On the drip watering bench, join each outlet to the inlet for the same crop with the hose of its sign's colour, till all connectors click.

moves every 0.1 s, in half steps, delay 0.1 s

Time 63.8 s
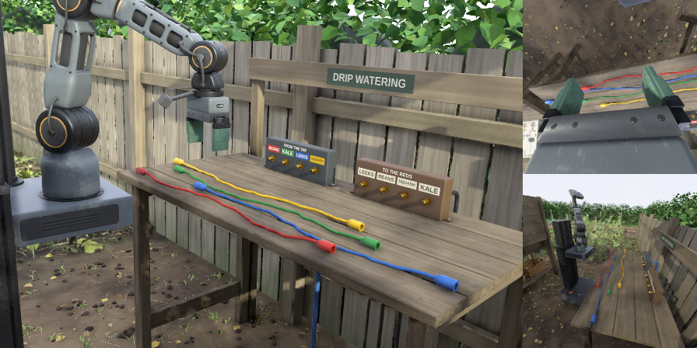C514 R472556534500600500437500578094e396477555

hold
R500506500
R500518500e500518500
R500536500e500536500
R500548500e500546500
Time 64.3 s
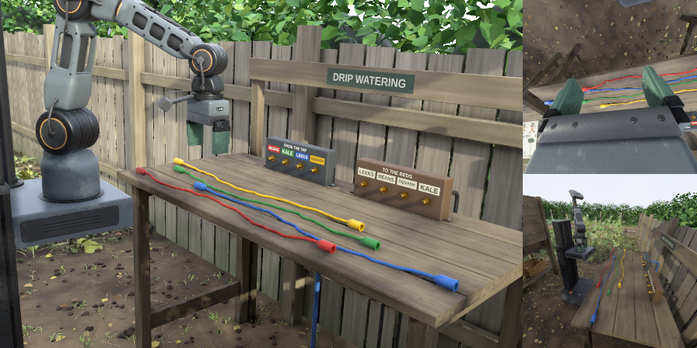C514 R472560534500600500437500578094e396481555

R500552500e503544499
R500546500e503542499
R500538500e500540500
R500526500e495540501
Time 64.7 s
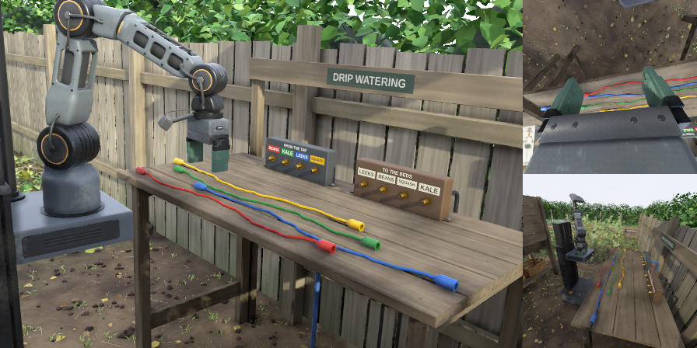C514 R472570534500600500437500578094e396490555

R500512500
hold
hold
hold
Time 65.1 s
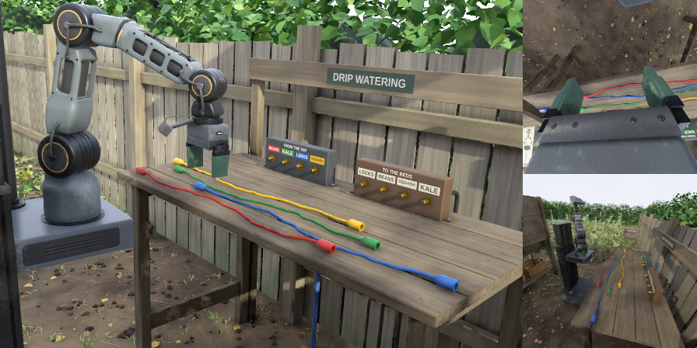C514 R472571534500600500437500578094e396493555

hold
B500500499
B500500493
B499500483
B498500471
